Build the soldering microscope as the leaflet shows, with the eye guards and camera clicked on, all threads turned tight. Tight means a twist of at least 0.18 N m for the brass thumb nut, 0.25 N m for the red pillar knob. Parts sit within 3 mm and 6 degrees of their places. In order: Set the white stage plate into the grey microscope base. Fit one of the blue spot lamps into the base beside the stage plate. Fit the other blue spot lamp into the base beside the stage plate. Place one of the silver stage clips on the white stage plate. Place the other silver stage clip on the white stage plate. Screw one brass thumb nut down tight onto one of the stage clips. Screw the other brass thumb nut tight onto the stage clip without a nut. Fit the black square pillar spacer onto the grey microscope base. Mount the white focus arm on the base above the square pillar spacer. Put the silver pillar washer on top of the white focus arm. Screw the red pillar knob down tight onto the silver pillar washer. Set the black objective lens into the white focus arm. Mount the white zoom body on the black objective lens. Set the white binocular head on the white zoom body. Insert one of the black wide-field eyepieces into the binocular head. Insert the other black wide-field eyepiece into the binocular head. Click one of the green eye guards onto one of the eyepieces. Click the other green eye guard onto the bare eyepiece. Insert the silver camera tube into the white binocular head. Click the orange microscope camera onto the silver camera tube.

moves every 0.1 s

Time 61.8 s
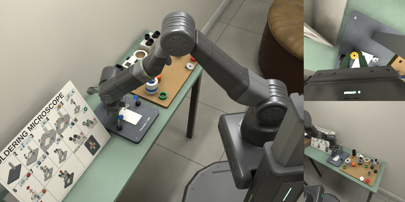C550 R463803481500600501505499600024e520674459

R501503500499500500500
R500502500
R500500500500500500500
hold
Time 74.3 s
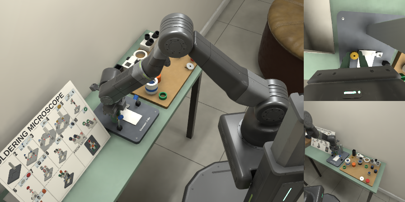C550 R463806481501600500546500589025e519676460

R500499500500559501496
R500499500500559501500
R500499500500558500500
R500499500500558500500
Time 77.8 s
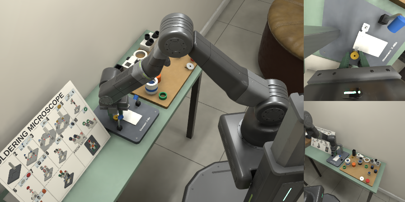C550 R463805481500600500600500503029e519676460

R501500500500443500500
R501500500500442500500
R501499500500442500500
R501499500500441500500
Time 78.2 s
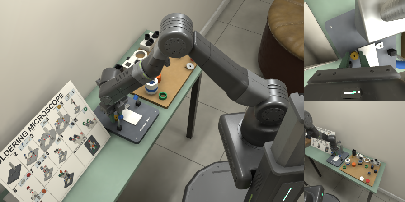C550 R463806481500600500561500579029e519676460

R501499500500441500500
R501500500500446500492
R501500500500466500500
R501499500500491500500
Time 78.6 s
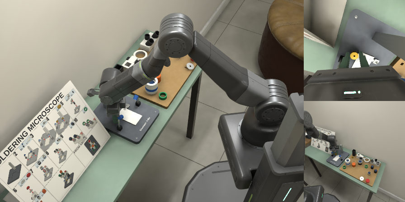C550 R463806481500600500502500600025e519676460

R501499500500522500500
R501499500500546500500
R501499500500557500500
R501499500500559500495
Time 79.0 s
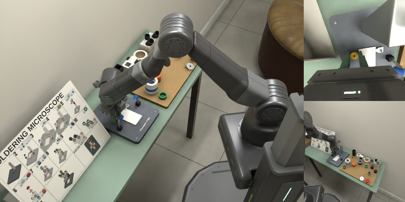C550 R463806481500600500565500576025e519676460

R501499500500559500500
R501499500500558500500
R501499500500558500500
R500499500500555500510
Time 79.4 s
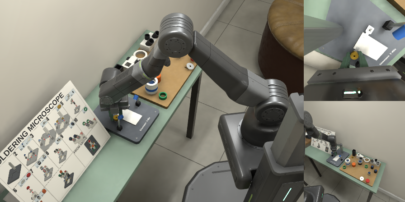C550 R463806481500600500600500499025e519676460

R500499500501535500505
R500499500501509500500
R500499500500478500500
R500499500500453500500
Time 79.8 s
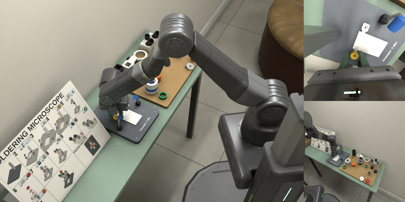C550 R463806481500600500600500503030e519676460

R501499500500443500500
R501499500500441500500
R501499500500441500500
R501499500500442500500
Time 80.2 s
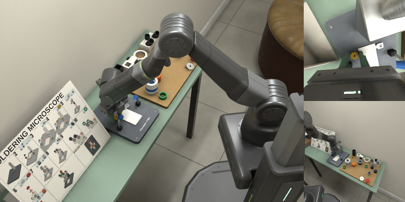C550 R463806481500600500560500580030e519676460

R501499500500442499500
R501500500500445499492
R501500500500465500500
R501499500500487500500
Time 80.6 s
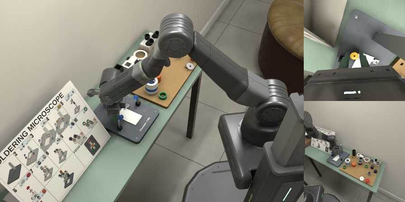C550 R463806481500600500501500600030e519676460

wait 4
R501500500500500500496
hold
hold
R501500500500525501500
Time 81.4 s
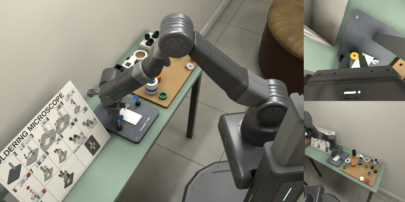C550 R463806481501600500505500600025e519676460

R501500500500550501500
R501500500500558500500
R501500500500558500500
R501500500500558500500
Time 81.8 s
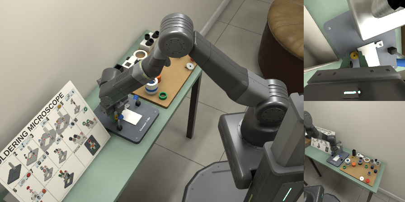C550 R463806481501600500580499560025e519676460

R500500500500558500500
R500500500500559501500
R500500500500555501510
R500499500500534501505
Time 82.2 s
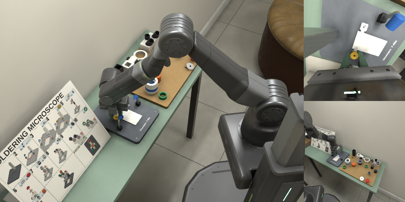C550 R463806481501600500599499483025e519676460

R500499500500509500500
R500499500500478500500
R501500500500454500500
R501500500500443500500
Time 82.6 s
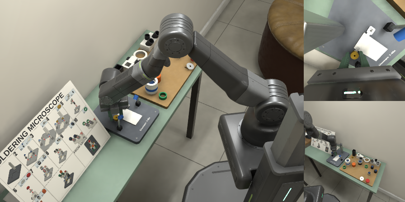C550 R463806481501600500597499525030e519676460

R501499500499441500500
R501499500499442500500
R501499500500442500500
R501499500500441500500
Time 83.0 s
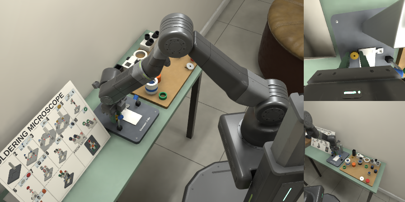C550 R463806481501600500541500591030e519676460

R501499500500445500492
R501500500500466500500
R501500500500491500500
R500499500500522500500
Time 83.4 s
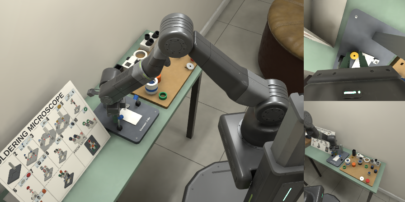C550 R463806481501600500507500600025e519676460

R500499500500547500500
R500499500500557501496
R500499500500558501500
R500499500500558500500
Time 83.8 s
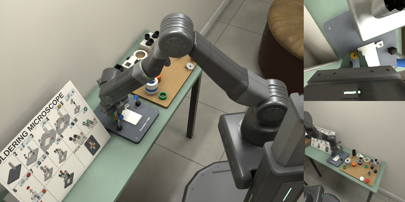C550 R463806481501600500580500561024e519676460

R500499500500559500500
R500499500500559501500
R500499500501555501510
R500499500500534500505
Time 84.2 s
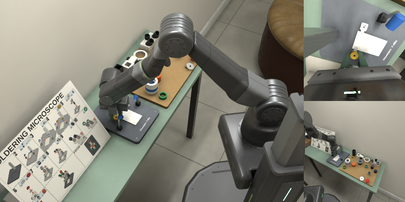C550 R463806481501600500599500483026e519676460

R500499500500509500500
R501500500500478500500
R502500500500453500500
R501499500500443500500
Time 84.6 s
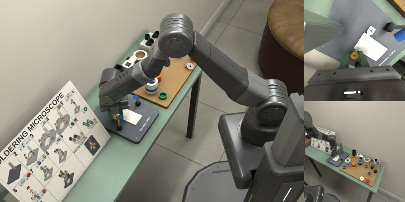C550 R463806481501600500597499525029e519676460

R501499500500442500500
R501499500500442500500
R501499500500441500500
R501499500500441500500
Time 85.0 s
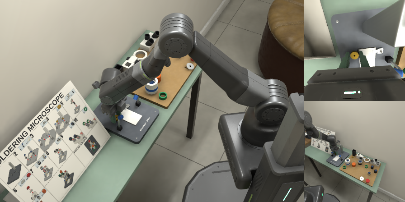C550 R463806481500600500541500591029e519676460

R501500500500446500492
R501500500500466500500
R501499500500487500500
hold
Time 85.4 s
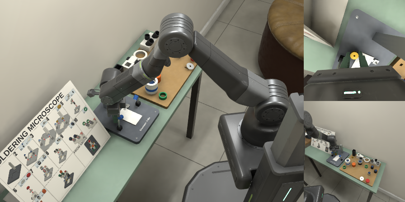C550 R463806481500600500500500600025e519676460

R501499500
hold
R501499500500500500495
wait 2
R501499500500525500500
R501499500500549500500
R501499500500557500500
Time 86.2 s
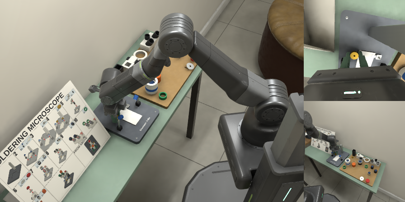C550 R463806481500600500536500593025e519676460

R501499500500558500500
R501499500500559500500
R501499500500559500500
R500499500500559500500
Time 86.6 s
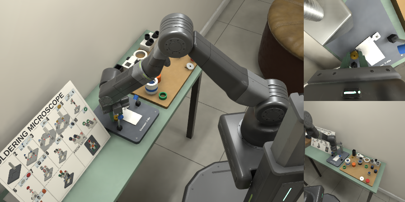C550 R463806481501600500595499531025e519676460

R500499500500555501510
R500499500500534501505
R500499500500509500500
R500499500500478500500
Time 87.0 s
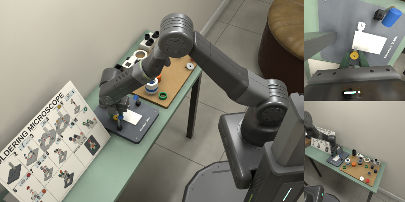C550 R463806481500600500598500480033e519676460

R501499500500453500500
R501499500500443500500
R501499500500442500500
R501500500500442500500
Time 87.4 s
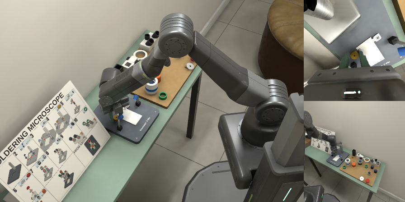C550 R463806481500600500583500555030e519676460

R501500500500441500500
R501499500500441500500
R501499500500446500492
R501499500500466500500
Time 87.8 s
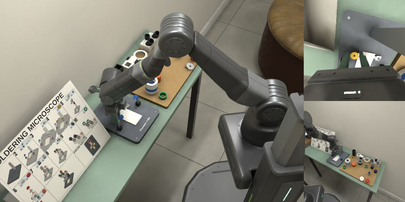C550 R463806481500600500512500599030e519676460

R501500500500491500500
R501499500500522500500
R501499500500546500500
R501499500500556500500
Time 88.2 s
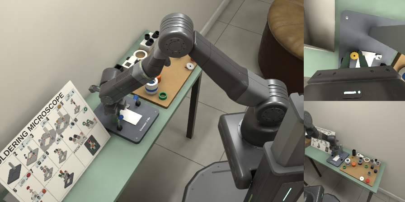C550 R463806481500600500536500593025e519676460

R501499500500558500496
R501499500500559500500
R501499500500559500500
R501499500500559500500
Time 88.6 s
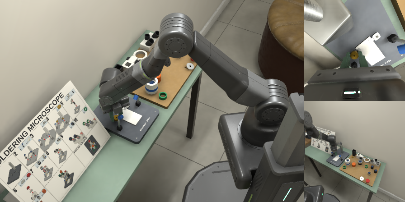C550 R463806481500600500595500531025e519676460

R500499500500555500510
R500499500500534500505
R500499500500509500500
R500499500500478500500
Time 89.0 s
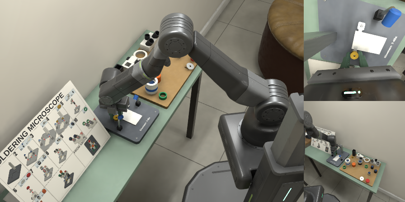C550 R463806481500600500598500480031e519676460

R501499500500453500500
R501500500500443500500
R501499500500442500500
R501499500500442500500
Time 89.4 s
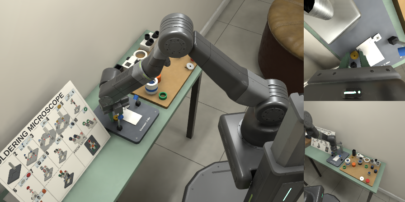C550 R463806481500600500583500555030e519676460

R501499500500441500500
R501500500500441500500
R501500500500446500492
R501499500500466500500
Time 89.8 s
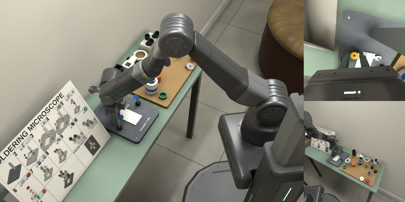C550 R463806481500600500512500599030e519676460

R501499500500487500500
hold
hold
R501499500500500500496
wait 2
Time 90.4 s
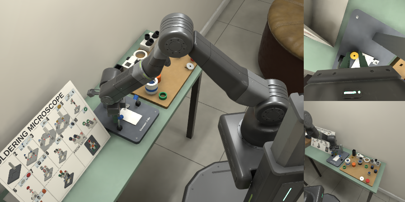C550 R463806481500600500500500600024e519676460

R501499500500525500500
R501499500500550500500
R501499500500558500500
R501499500500558500500
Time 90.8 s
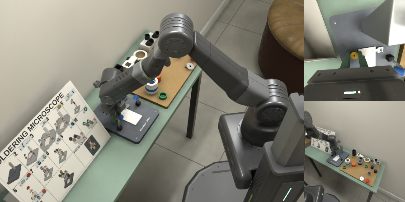C550 R463806481500600500565500576024e519676460

R501499500500558500500
R501499500500558500500
R500499500500559500500
R500499500500555500510
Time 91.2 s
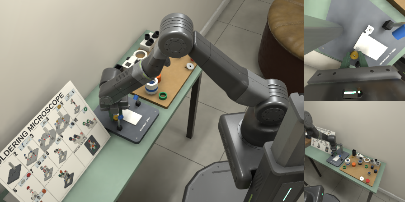C550 R463806481501600500600499499024e519676460

R500499500500534500505
R500499500500509500500
R500499500500478500500
R501499500500453500500
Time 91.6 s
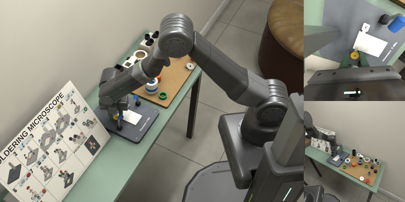C550 R463806481501600500600499504029e519676460

R501499500500443500500
R501499500500442500500
R501500500500442500500
R501500500500441500500
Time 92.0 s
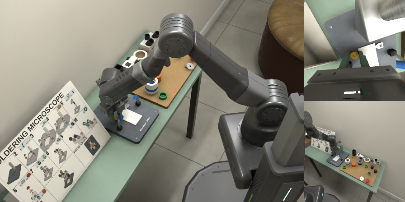C550 R463806481500600500561500580029e519676460

R501499500500441500500
R501499500500446500492
R501499500500466500500
R501500500500491500500
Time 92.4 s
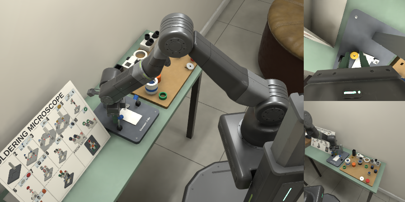C550 R463806481500600500503500600029e519676460

R501500500500522500500
R501499500500546500500
R501499500500556500500
R500499500500558500500
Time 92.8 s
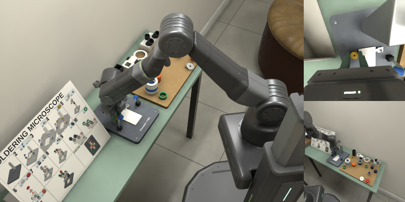C550 R463806481501600500564500577025e519676460

R500499500500559500500
R500499500500559501500
R500499500500559501496
R500499500500555500510
